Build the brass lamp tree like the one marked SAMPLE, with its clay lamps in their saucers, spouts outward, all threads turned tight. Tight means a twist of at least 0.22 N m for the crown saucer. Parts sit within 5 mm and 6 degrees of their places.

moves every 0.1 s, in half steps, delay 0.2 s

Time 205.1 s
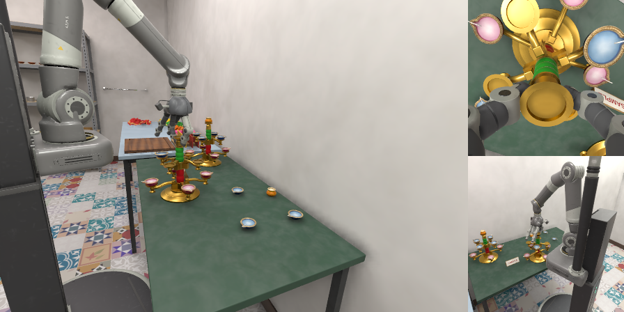C516 R443548477500600500432500573024t500475675i530619662m500523677r470619662e374419438

R500496500498596499500i500492505m500479493r500492505
R500496500498594499500t500513496i500492505r500492505
R499498502498594499500i500492505m500480493r500492505
R499498502498596499500t500512496i500492505m500481493r500492505
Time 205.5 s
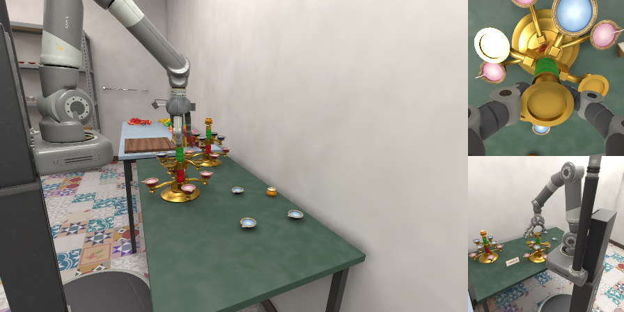C516 R443548477500600500499500600024t500475675i530609669m500523677r470609668e375419438

R499498502498596499500i500492505m500482494r500492505
R499498502497594501500t500511497i500494503m500483494r500492504
R499498502499594502500m500484494
R501498503499596502500
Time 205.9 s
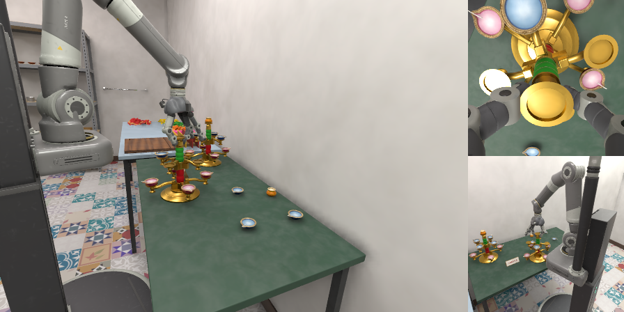C516 R442548477501600501565499576024t500475675i530600674m500522677r470600674e374419438

R502498501499596502500i500498501m500485495r500497501
R501498503497596501500t500511497i500497501
R501498503499596502500
R502498501499594502500t500510497
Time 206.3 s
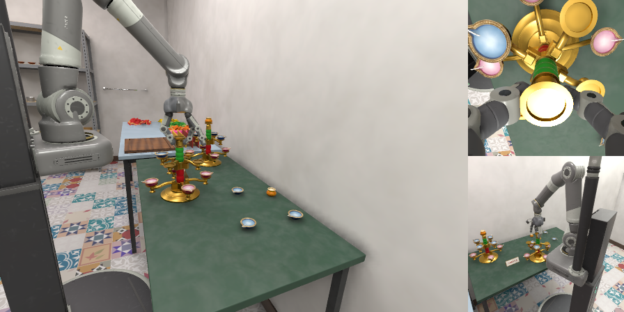C516 R442548477500600500599499513024t500474675i530597675m500522677r470595676e374419438

R502498501499594502500m500486495
R502498501500596500500
R502498501502596501500
R502498501502596501500
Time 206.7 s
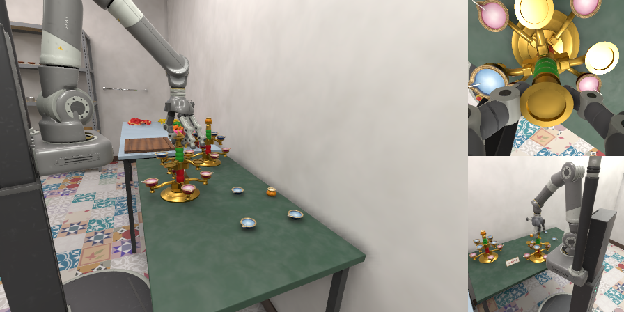C516 R442548477500600500583499444025t500474675i530595676m500523677r470594676e374419438

R502498501501596503500
R502498501500594500500
R503498499500594500500
R503498499502596501500
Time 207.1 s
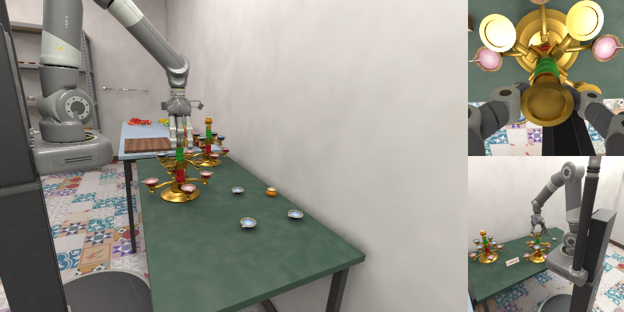C516 R442548477500600500524500403025t500475675i530595676m500523677r470594676e374419438

R503498499502596501500
R503498499501596498500
R503498499501588498500
R501498498503572499500
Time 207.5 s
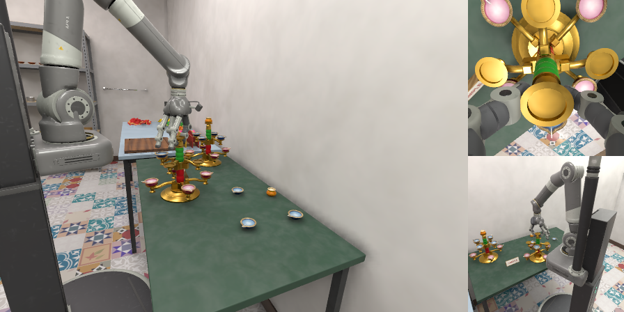C516 R442549477500600499453499412025t500475675i530595676m500523677r470594676e375419439

R501498498503550499500
R501498498500524500500
hold
hold
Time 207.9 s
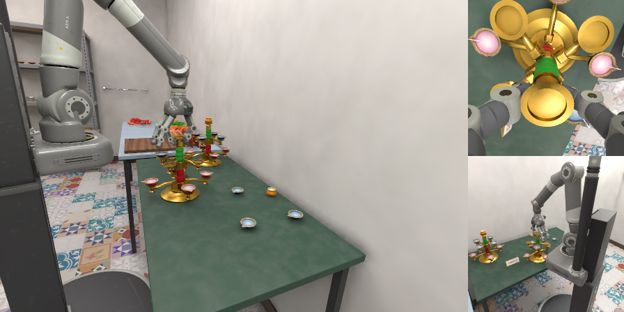C516 R442549477500600500418500443025t500475675i530595676m500523677r470594676e375419439

Rt500507498m500488497
R501498498501492498500t500503499m500496499
R501498498501474498500t500499500m500501500
R499498497501454498500t500498500m500502500
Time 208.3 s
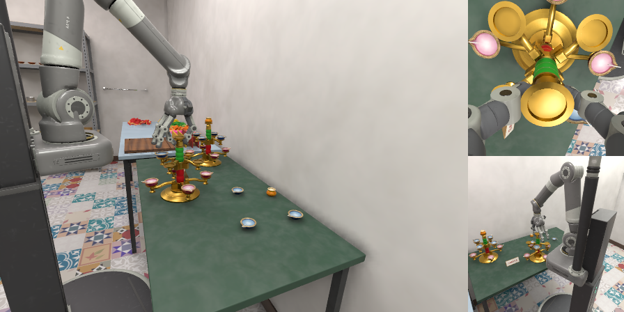C516 R443549477499600499418499443025t500475675i530595676m500523677r470594676e375419439

R498498499503430499500t500497500m500503500
R498500499502412501500t500497500
R498500499500404500500
R499500502500402500500
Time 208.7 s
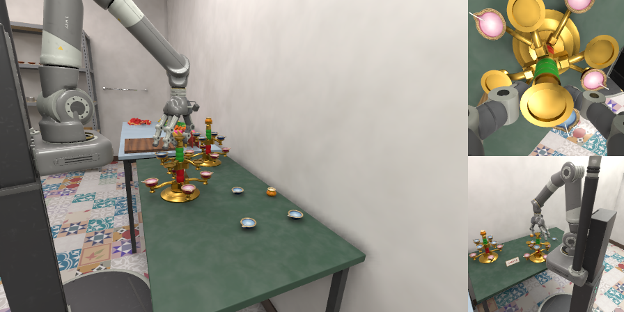C516 R443548477500600500448500415031t500472676i530595676m500526678r470594676e375419438

R500498500500402500500
R501500498500404500500t500499500i500514493m500501500r500514493
R500500500500404500500i500515492
R498500499500402500500r500513493
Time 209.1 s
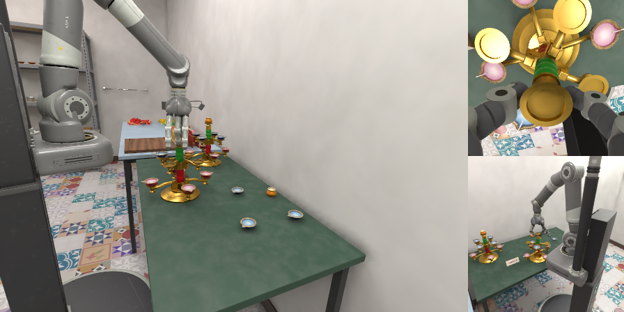C516 R443548477500600500519500402033t500470676i530595676m500527678r470594676e375419439

R500498500500404500500i500507496r500507495
R500500500500404500500i500507495r500508495
R500500500500404500500
R500500500500404500500i500505496r500506496
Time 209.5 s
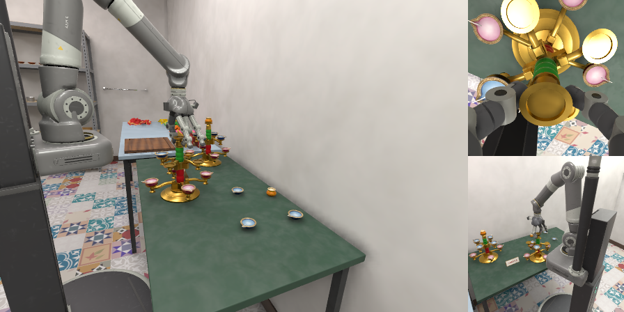C516 R443548477500600500580500441035t500469676i530611668m500528678r470609668e375419438

R500498500500402500500i500507494m500501500r500506495
R501500498500402500500
R501500498500404500500
R500500500500404500500i500502499r500502498
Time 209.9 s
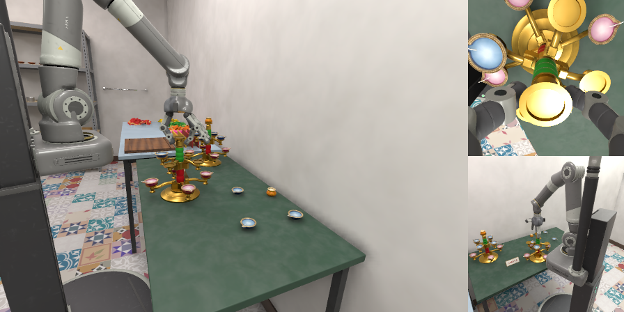C516 R442548477500600500599500511035t500469676i530617663m500528678r470617663e374419438

R500500500500404500500
R500500500499404502500
R500500500499404502500i500501499r500502498
R500500500500404500500i500503498r500503498
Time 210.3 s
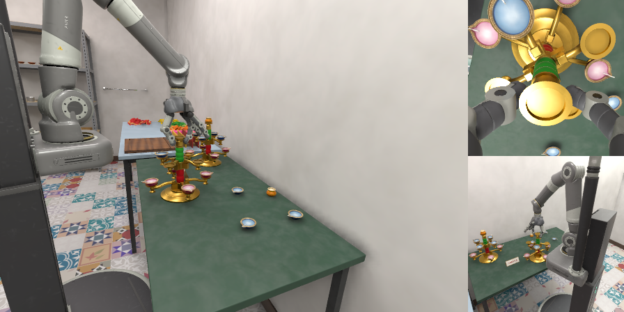C516 R442548477500600500566500575036t500469676i530621660m500529678r470620660e374419438

R500500500500402500500r500503498
R500500500500402500500i500502498
R502500501500404500500i500501499r500501499
R500500500500404500500
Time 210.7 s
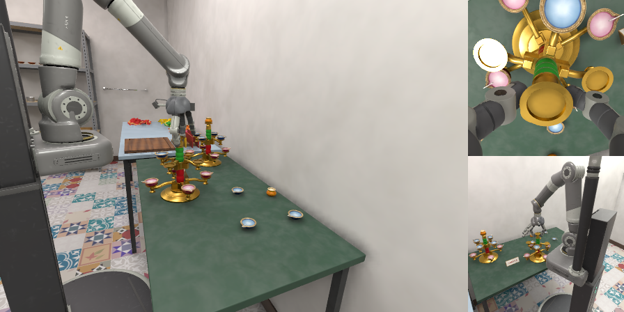C516 R442548477500600500498500600036t500469676i530624658m500529678r470623658e375419438

R501500498500404500500r500501499
R501500498500404500500
R500498500500404500500
R499498502500410500500
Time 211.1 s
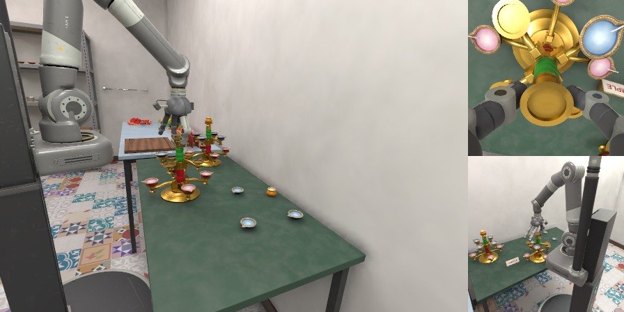C516 R443548477500600500431500572036t500469676i530624657m500529678r470624657e375419438

R500500500500426500500
R500502500500450500500
R500500500500478500500
hold
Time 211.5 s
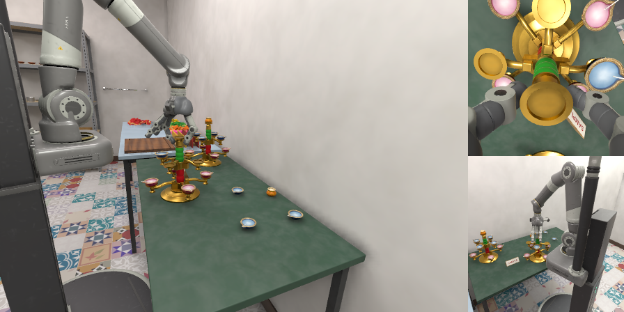C516 R442548477500600500402500519036t500469676i530624657m500529678r470624657e375419438

hold
hold
Rt500505500m500495500
R500500500500504500500
R500500500500510500500t500501500
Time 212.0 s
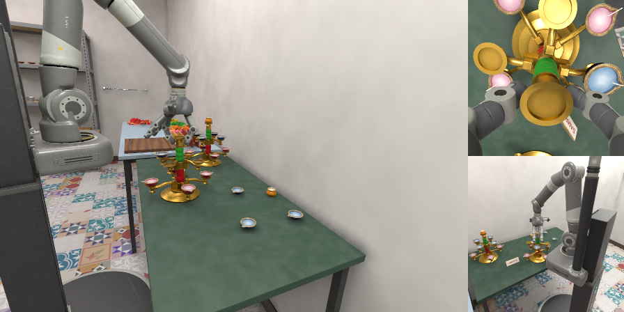C516 R442548477500600500401500514036t500469676i530624657m500529678r470624657e375419438

R500500500500522500500t500502499m500498499
R500500500500552500500t500508497i500495504m500488496r500496504
R500500500500582500500t500516495i500493506m500478492r500493506
R500500500500594500500t500519494i500493506m500473489
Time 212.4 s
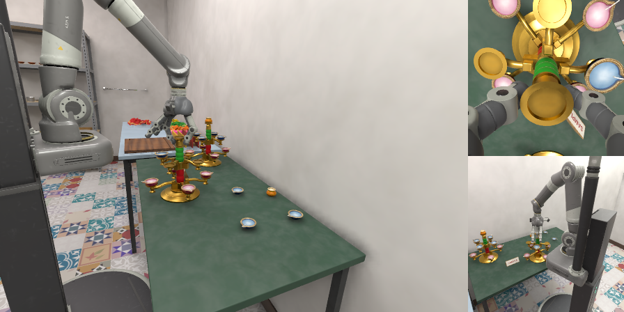C516 R443548477500600500404500528030t500471676i530624657m500525678r470624657e375419438

R500498500500596500500t500517494i500492506r500492506
R500498500499596497500i500492506m500475490r500492506
R500498500499596497500t500515495i500492506m500477491r500492506
R500498500498594499500t500513496i500492505m500479492r500492505
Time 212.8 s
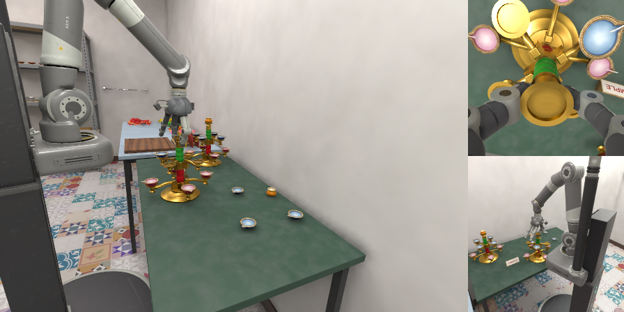C516 R443549477499600501445499584024t500475675i530616664m500523677r470616664e375419438

R500498500498596499500i500492505m500480493r500492505
R500498500498596499500t500512496i500492505r500492505
R500498500498596499500i500492505m500481493r500492505
R499498502500596500500r500493504
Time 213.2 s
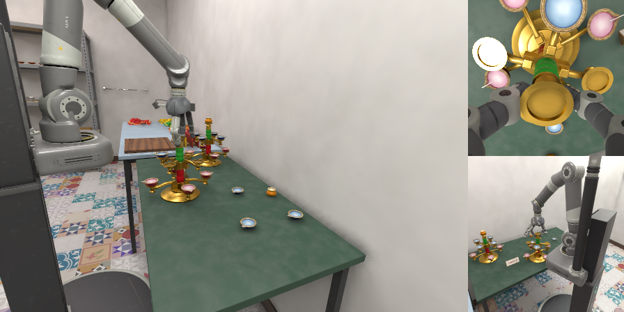C516 R443549477500600501515499599024t500475675i530606671m500523677r470606670e375419438

R499498502500594500500
R501498503497594501500t500512497i500499500m500482494
R501498503497596501500r500498500
R502498501499596502500i500499500
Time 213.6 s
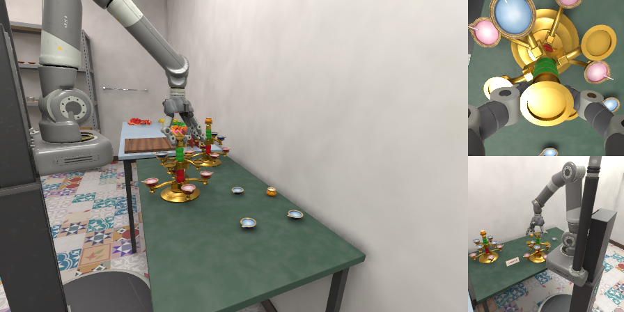C516 R442549477501600501577499564024t500475675i530599675m500523677r470599675e374419437

R502498501499596502500t500512496i500497501m500483494r500498501
R502498501500596500500t500511496m500484494r500497501
R502498501500594500500t500510497i500497501m500486495
R502498501499594502500i500498501
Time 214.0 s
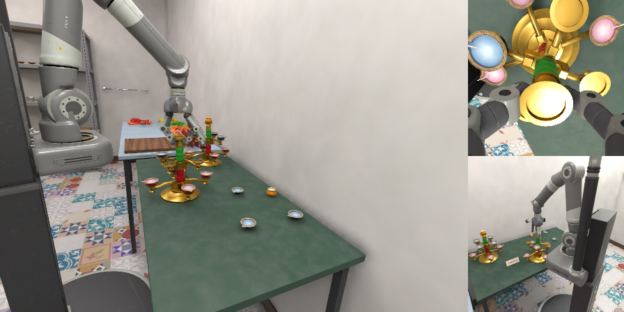C516 R442549477500600500600500495024t500474675i530597675m500522677r470597675e375419438

R502498501501596503500
R502498501502596501500t500509497m500487496
R502498501500596500500i500499500
R502498501500596500500
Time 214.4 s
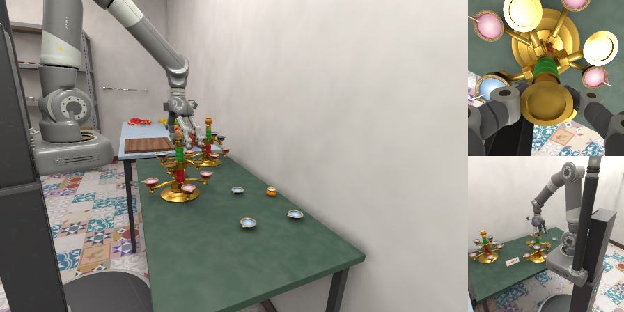C516 R442549477500600500572500430025t500474675i530595676m500522677r470594676e375419438

R503500499502596501500
R503500499502596501500
R503498499502596501500
R503498499502596501500
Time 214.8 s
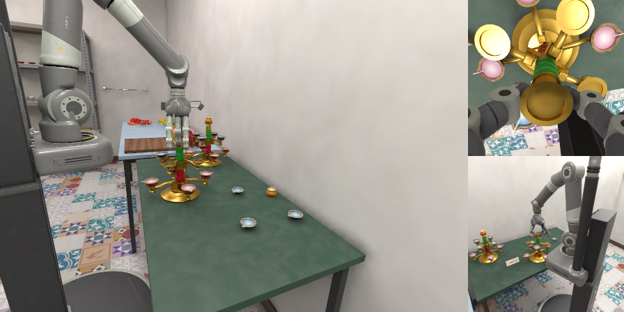C516 R442549477500600500507500400025t500474675i530594676m500523677r470594676e375419438

R503500499502596501500
R503500499500588500500
R501498498501574498500
R501498498501550498500
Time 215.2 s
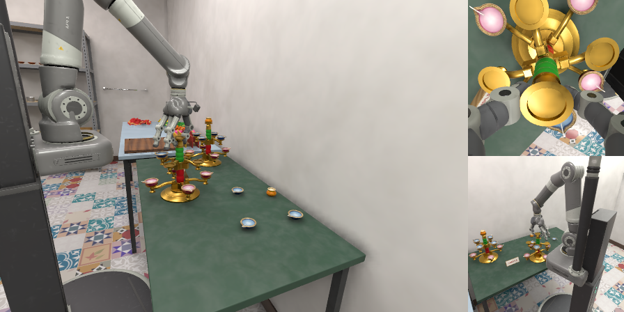C516 R442549477500600499439499421025t500474675i530594676m500523677r470594676e375419438

R501498498503524499500
hold
Rt500507498m500489496
Rt500508498m500487496
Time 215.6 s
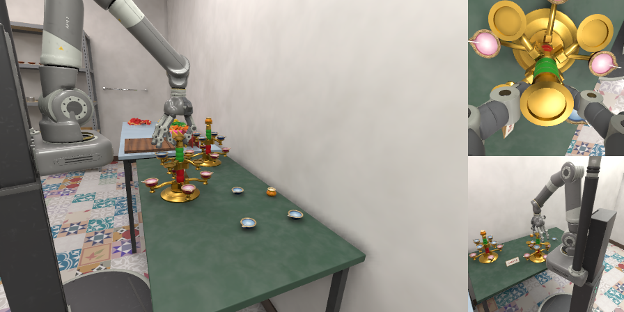C516 R442549477500600500417500444025t500474675i530594676m500523677r470594676e375419438

Rt500505499m500493498
R501498498500498500500t500501500m500499500
R501500498500488500500t500499500m500501500
R501500498501468498500t500498500m500502500
R501500498501444498500t500496500m500503500
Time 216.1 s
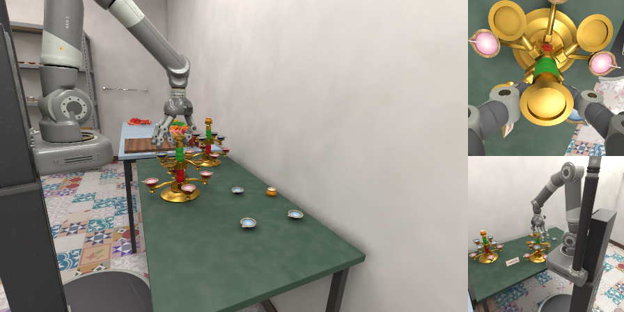C516 R442549477499600500418499442027t500473676i530594676m500524678r470594676e375419438

R498500499500420500500
R498500499500408500500t500498499
R500500500500404500500i500502499r500502499
R500498500500404500500i500515492m500501500r500515492
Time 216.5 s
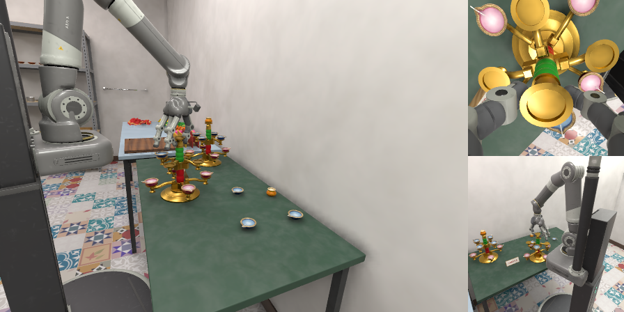C516 R442549477500600500455500411034t500470676i530594676m500527678r470594676e375419438

R500500500500404500500i500520489m500501500r500520489
R500500500500404500500t500500501
R500500500500404500500i500512493m500501500r500511493
R500500500500404500500i500509493r500510493
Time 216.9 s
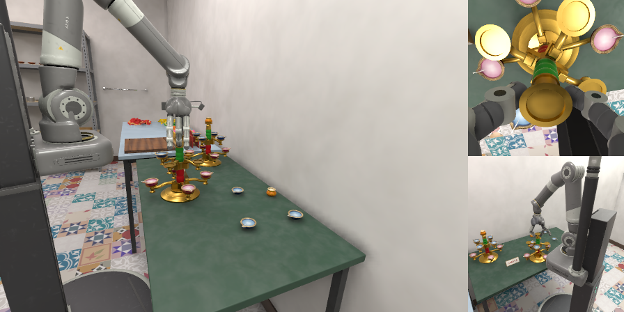C516 R443549477500600500526500404035t500469675i530609668m500528678r470609669e375419438

R500500500500404500500i500507494r500508494
R500498500500404500500i500505496
R500498500500404500500i500504496r500503497
R500500500500406500500i500503498r500503497
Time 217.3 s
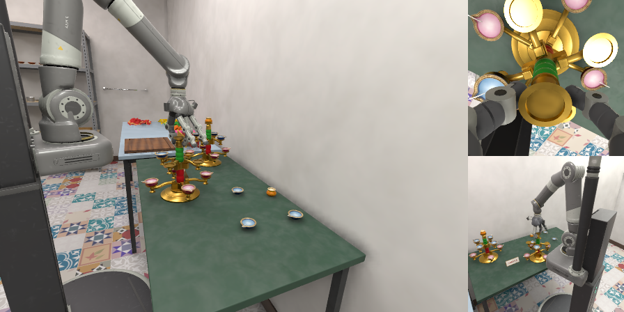C516 R443549477500600500584500446036t500469676i530620661m500529678r470620661e375419438

R501500498500406500500
R501500498500404500500i500502499
R500500500500404500500r500501499
R500500500500404500500
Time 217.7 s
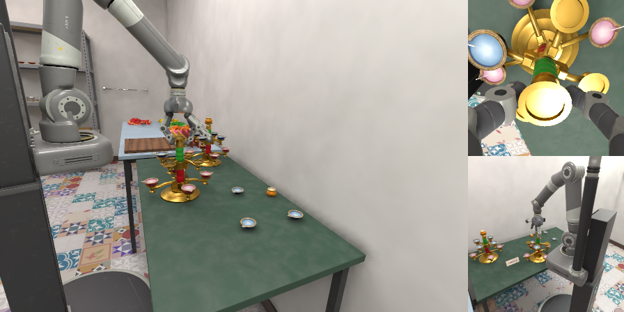C516 R443549477500600500599500516036t500469676i530624657m500529678r470623658e375419438

R500500500500404500500
R500500500498404499500
R500500500498404499500
R500500500500404500500
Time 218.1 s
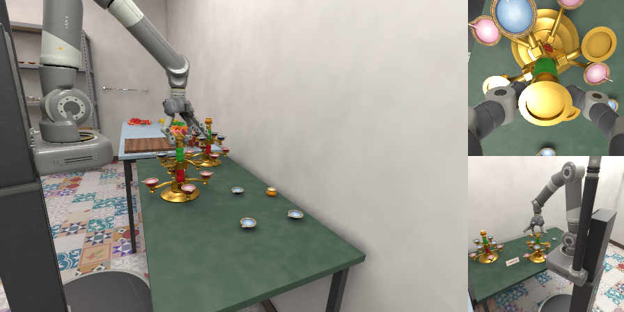C516 R443549477500600501562499578036t500469676i530624658m500529678r470624657e375419438

R500500500499404502500
R500500500500404500500r500501500
R500500500500404500500
R501500498500406500500
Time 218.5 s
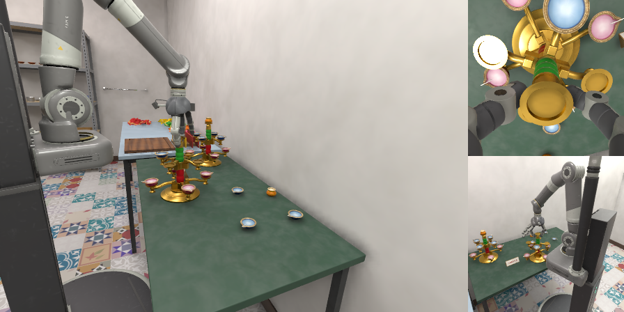C516 R443549477500600500493500600036t500469676i530624657m500529678r470624657e375419438

R501500498500406500500
R500500500498404499500
R500500500498404499500
R500500500500406500500
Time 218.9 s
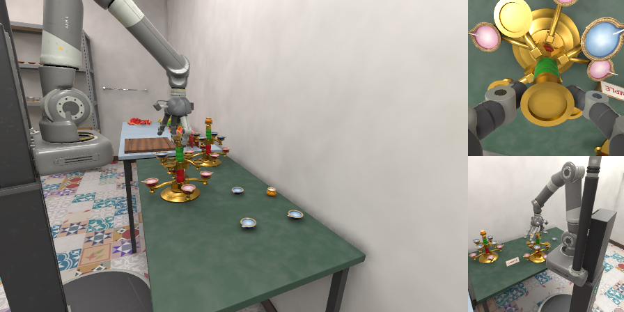C516 R443549477500600500428500570036t500469676i530624657m500529678r470625657e375419438

R500500500500418500500
R500498500500434500500
R500498500500460500500
hold
